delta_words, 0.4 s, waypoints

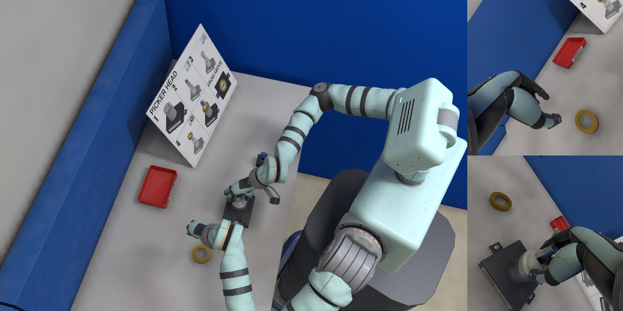R 55 1294 567, 0 100 0, -100 0 -2, 31, tips 13 18 104, 18 62 105, 3 61 104. L -63 1224 414, 0 100 0, 87 0 -49, 19, tips 13 -17 105, 13 -61 106, 5 -37 62. Base. Camera 1397, 2 87 49, 100 -3 0

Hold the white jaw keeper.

R up 12 close 15t501518496i499488498m500495499 L right 0 close 11t501490498i501512498m500500499 B500500500
